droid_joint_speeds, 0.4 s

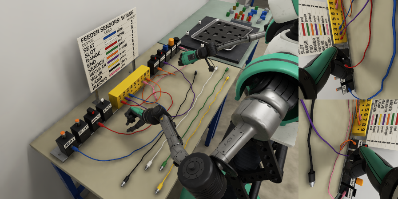R joints 25 66 -53 111 11 -38 0, 502 -303 75, 53 -50 -69, 62 78 -8, 13, tips 15 27 124, 15 67 125, 6 43 74, -10 40 66, -21 39 60. L joints 27 67 -57 116 5 -45 12, 481 290 79, 49 51 -70, -68 73 6, 13, tips 15 -27 124, 15 -67 125, 7 -43 73, -10 -40 66, -22 -39 59. Torso joints 386. Base. Camera 55 764 840, 40 -61 -69, -84 -55 -1

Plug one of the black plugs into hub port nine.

[-0.29, -0.11, 0.16, 0.17, -0.50, -0.62, 0.65, 0.86, 0.000, 0.000, 0.000, 0.000, 0.000, 0.000, 0.000, 0.000, 0.000, 0.000, 0.000, 0.000, 0.000, 0.000, 0.000, -0.20, 0.26, 0.01, 0.11, -0.27, -0.39, 0.75, 0.86, 0.000, 0.000, 0.000, 0.000, 0.000, 0.000, 0.000, 0.000, 0.000, 0.000, 0.000, 0.000, 0.000, 0.000, 0.000, -0.001, 0.000, 0.000, 0.000]
